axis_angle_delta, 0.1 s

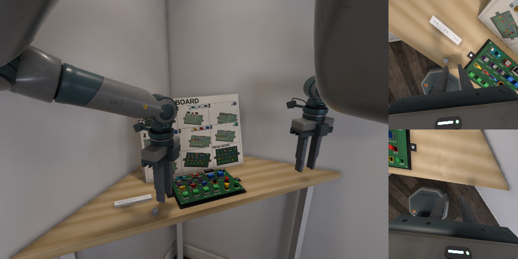R 442 -284 98, 0 0 -100, 1 -100 0, 40. L 512 180 61, 1 0 -100, 71 -70 0, 30. Base. Camera -30 287 449, 89 -33 -32, -35 -94 0

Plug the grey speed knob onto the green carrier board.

right position: 0.0 0.0 0.0
left position: -0.2 3.3 -1.4; rotation: -0.52 0.86 -0.02 0.2
base: 0.0 0.0 0.0
